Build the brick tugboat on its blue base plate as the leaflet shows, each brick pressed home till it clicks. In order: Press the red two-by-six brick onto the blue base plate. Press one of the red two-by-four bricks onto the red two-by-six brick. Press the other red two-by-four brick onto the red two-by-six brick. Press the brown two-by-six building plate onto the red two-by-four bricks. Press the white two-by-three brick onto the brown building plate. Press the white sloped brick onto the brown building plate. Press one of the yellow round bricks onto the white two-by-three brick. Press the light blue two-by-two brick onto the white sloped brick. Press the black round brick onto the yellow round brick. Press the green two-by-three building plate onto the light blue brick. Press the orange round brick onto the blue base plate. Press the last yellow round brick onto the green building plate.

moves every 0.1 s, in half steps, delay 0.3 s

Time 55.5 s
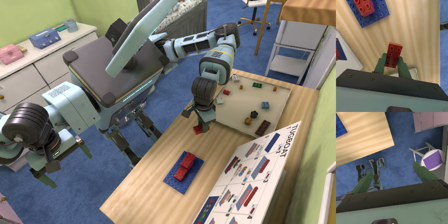C546 R414626321501600500434500425110e342600318 L517662377500600501459500591030e550596445

L442498399498466501500
L446500404497466499500
L452504419497466499500
L462506435498468501500
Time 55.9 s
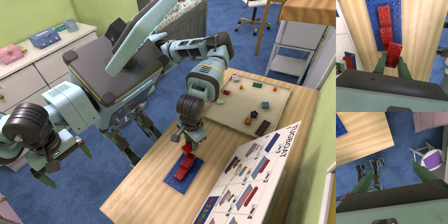C546 R414626321501600500434500425110e342600318 L503661354500600500437500577030e536596423

L477510455498474501500
L489514474499484498500
L496514489499492498500
L499510498
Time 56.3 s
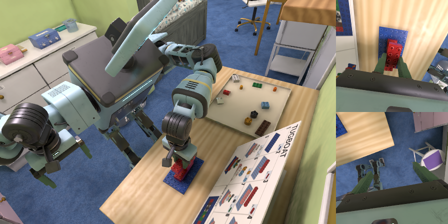C546 R413626321501600500434500425110e342600318 L494662339500600500420500560030e524599410

hold
hold
L502500499
hold
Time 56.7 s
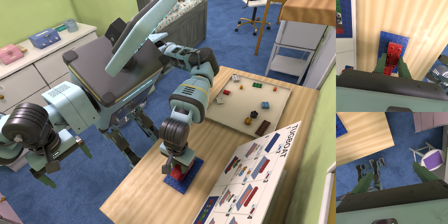C546 R414626321501600500434501425110e342601318 L494664338501600500418501557030e523600409

hold
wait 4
L500506500
L500512500498500501500
L500516500
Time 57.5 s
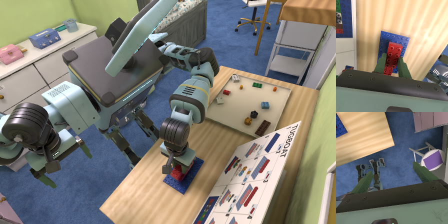C546 R414626321501600500434501425110e342601318 L494664338501600500418501557030e523600409

L502518499e499504496
L500520500e499504498
L500518500e499504498
L500516500
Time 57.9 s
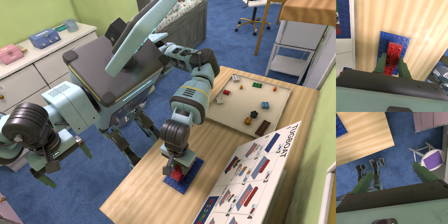C546 R414626321501600500434501425110e342601318 L494668338501600499418501557030e523602409

L500510500
L500510500
L500516500
L500522500
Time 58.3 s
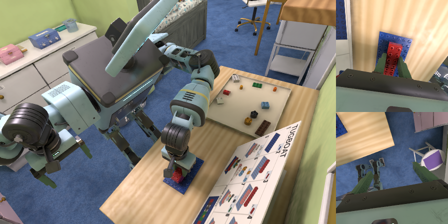C546 R414626321501600500434501425110e342601318 L494671338501600499418501557030e523603409

L500526500
L500522500
hold
L500512500
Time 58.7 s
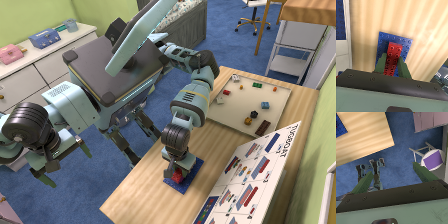C546 R413626321501600500434501425110e342601318 L494672338501600499418501557030e523603408

L500504500
L500502500
hold
hold
L500502500501500502517
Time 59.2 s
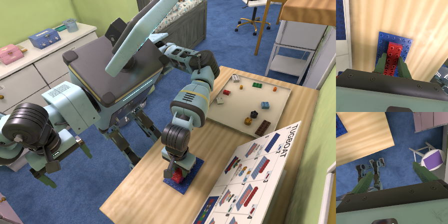C546 R414626321501600500434501425110e342601318 L494672338501600499418501557030e523603408

hold
L500500500
hold
L500488500
L500470500
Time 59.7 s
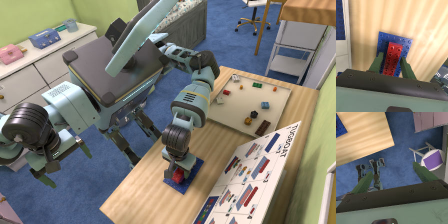C546 R414626321501600500434501425110e342601318 L494672338500600499418501557047e523604409

L514458510
L536454526
L561464545502502499500
L584482563502504499500
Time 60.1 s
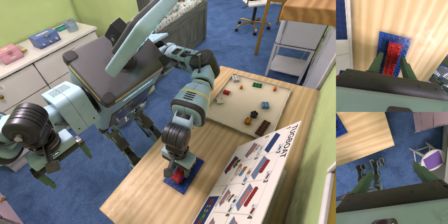C546 R414626321501600500434501425110e342601318 L494668338500600499418501557047e524601410

L595498572500504500500
L598504575500504500500e568494585
L599508573e559500584
L599510571500504500500e552506582
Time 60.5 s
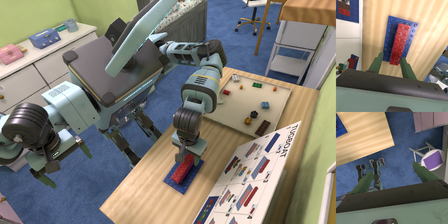C546 R413626321501600500434501425110e342601318 L509661349500600499419501559047e538597424

L602514568e544510576
L606512560502504499500
L608514555
L611514550500504500500
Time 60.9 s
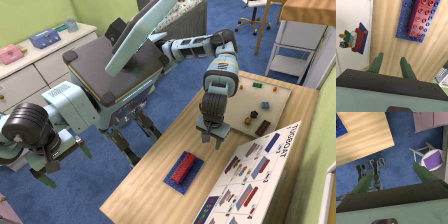C546 R414626321501600500434501425110e342601318 L531663365500600499421501561047e550598442

L614512547500504500500
L615512544e513516540
L608512542502504499500e509516529
L601512539e506514519
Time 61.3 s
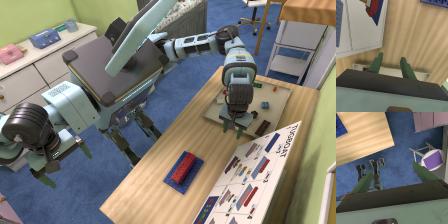C546 R414626321501600500434501425110e342601318 L556666377500600499423500564047e555603455

L586510531499504498500
L567506524499504498500
L548504518
L531504511500502500500
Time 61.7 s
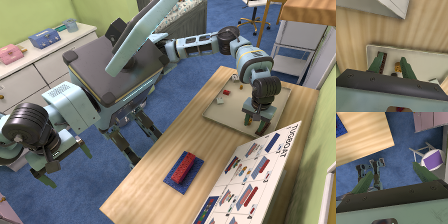C546 R414626321501600500434501425110e342601318 L579669386499600500424500565047e557606460

L516502505
L507500502
hold
hold
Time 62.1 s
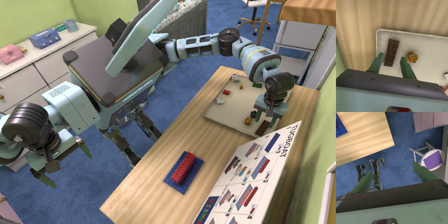C546 R414626321501600500434501425110e342601318 L588670390499600500426500567047e557608460

hold
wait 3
L498514501
L498528501
L500534500
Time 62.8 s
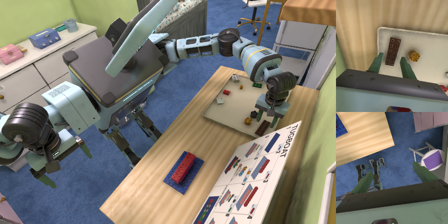C546 R414626321501600500434501425110e342601318 L589670390500600500426500567047e557608460

L502528499
L500520500
L500514500
L500508500
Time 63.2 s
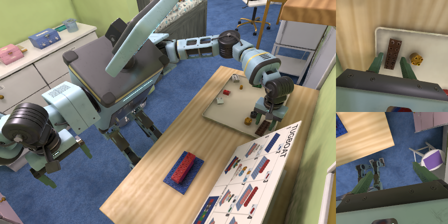C546 R414626321501600500434501425110e342601318 L589676390500600500426500567047e558611460

L500502500
hold
hold
L500500500500498500460
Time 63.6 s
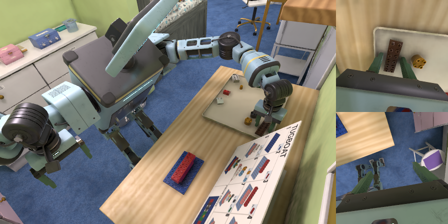C546 R414626321501600500434501425110e342601318 L589678390500600500426500567047e558612460

L500500500500498500460
L500500500500500500462
hold
L500490500
L500470500
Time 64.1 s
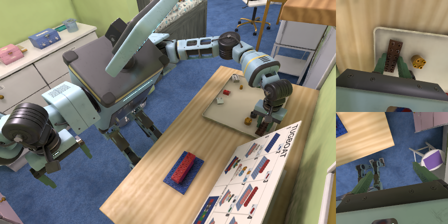C546 R414626321501600500434501425110e342601318 L589678390500600500426500567031e558612460

L486456496
L460450488
L433456476502498499500e493468498
L410474468e492472490
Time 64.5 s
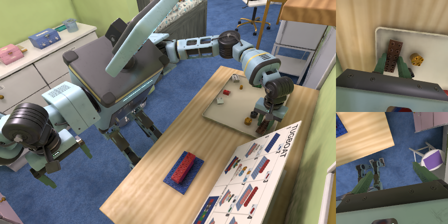C546 R414626321501600500434501425110e342601318 L588673390500600500426500567031e558609460

L398486466501496502500e492476488
L394490465
L393490463501496502500
L395490461500496500500
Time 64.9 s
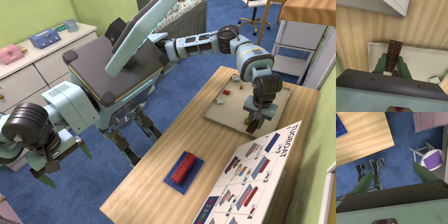C546 R413626321501600500434501425110e342601318 L569666383500600500424500565031e556603459

L397492460500496500500
L398492458e477478449
L402492450501496502500
L406492442
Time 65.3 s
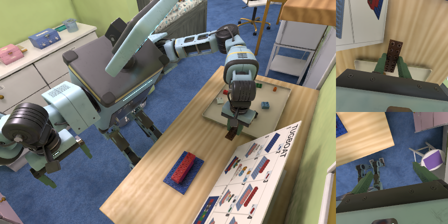C546 R414626321501600500434501425110e342601318 L546664375501600500422500563031e553600451

L408494437500496500500
L412496436
L411498434498498501500
L409500435498496501500e445500428
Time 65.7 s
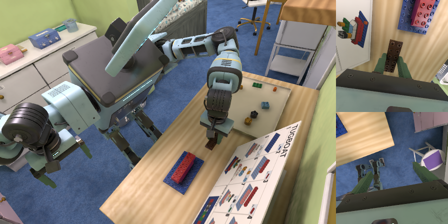C546 R414626321501600500434500425110e342601318 L525662363500600501421500561031e546597436

L418502441e442500433
L431504449500496500500e448506443
L450508464e462508462
L470514478e475506476
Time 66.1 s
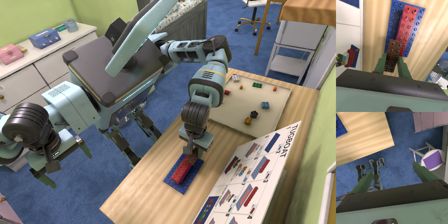C546 R413626321501600500434500425110e342600318 L506662349500600500419500559031e534597420

L484516489
L494510496
L500506500
hold
